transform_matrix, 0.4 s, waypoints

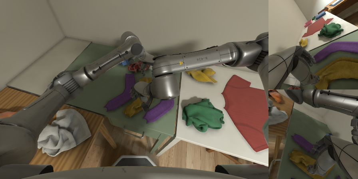R 433 -24 884, 0 0 -100, 77 64 0, 40, tips 14 22 134, 25 79 135, 6 79 135, -12 79 131. L 617 -88 884, 0 0 -100, -2 100 0, 40, tips 14 -23 134, 25 -78 135, 7 -79 135, -11 -79 132. Base. Head 0 53. Camera 130 -1 1390, 59 0 -80, 0 -100 0
right matrix: -0.640 0.768 0.002 0.433 0.768 0.640 -0.001 -0.024 -0.002 0.001 -1.000 0.884; gripper: 0.040; thumb: 0.014 0.022 0.134; index: 0.025 0.079 0.135; middle: 0.006 0.079 0.135; ring: -0.012 0.079 0.131
left matrix: -1.000 -0.023 0.000 0.617 -0.023 1.000 -0.001 -0.088 0.000 -0.001 -1.000 0.884; gripper: 0.040; thumb: 0.014 -0.023 0.134; index: 0.025 -0.078 0.135; middle: 0.007 -0.079 0.135; ring: -0.011 -0.079 0.132
base: 0.000 0.000 0.000
head: 0.000 0.930

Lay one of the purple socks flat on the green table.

right matrix: -0.651 0.759 -0.002 0.428 0.759 0.651 -0.005 -0.049 -0.003 -0.004 -1.000 0.879; gripper: 0.027; thumb: 0.015 0.031 0.134; index: 0.025 0.070 0.135; middle: 0.006 0.074 0.135; ring: -0.012 0.074 0.131
left matrix: -1.000 -0.023 0.000 0.607 -0.023 1.000 -0.001 -0.113 0.000 -0.001 -1.000 0.879; gripper: 0.028; thumb: 0.015 -0.028 0.134; index: 0.025 -0.070 0.135; middle: 0.007 -0.074 0.135; ring: -0.011 -0.074 0.132
head: 0.001 0.931
